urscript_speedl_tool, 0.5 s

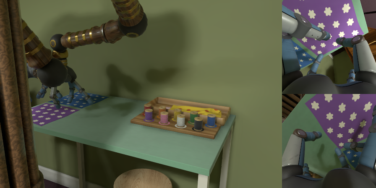R -369 381 1217, 1 100 0, 31 0 95, 72, tips 0 -46 179, 145 0 157, 0 46 179, -146 0 157. L -540 380 1309, 0 100 -1, -31 -1 -95, 71, tips 0 45 179, 146 0 158, 0 -45 179, -146 0 158. Base. Camera 1232, 0 27 96, 100 0 0

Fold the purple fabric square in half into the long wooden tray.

speedl(in_tool([0.050, -0.019, 0.035, 0.00, 0.01, 0.02]), a=5) # right
rq_move(161) # right
set_thumb([0.000, 0.000, 0.000]) # right
set_index([0.000, 0.000, 0.000]) # right
set_middle([0.000, 0.000, 0.000]) # right
set_ring([0.000, 0.000, 0.000]) # right
speedl(in_tool([-0.048, 0.019, 0.037, -0.01, 0.00, 0.02]), a=5) # left
rq_move(162) # left
set_thumb([0.000, 0.000, 0.000]) # left
set_index([0.000, 0.000, 0.000]) # left
set_middle([0.000, 0.000, 0.000]) # left
set_ring([0.000, 0.000, 0.000]) # left
set_base([0.000, 0.000, 0.000])
